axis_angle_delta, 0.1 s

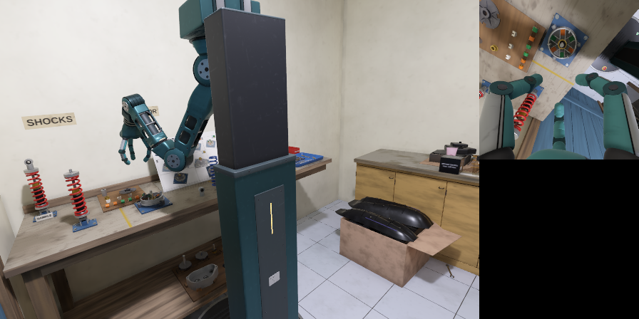R 411 224 1019, 7 5 -100, -100 -1 -7, 62, tips 0 -40 153, 34 20 152, -34 20 152. Base. Camera -648 431 1233, 79 -56 -25, -59 -80 -8

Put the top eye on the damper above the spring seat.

position: -0.7 -5.4 -1.9; rotation: -0.13 0.13 -0.98 6.2; gripper: 6.2; thumb: 0.0 0.0 0.0; index: 0.0 0.0 0.0; middle: 0.0 0.0 0.0
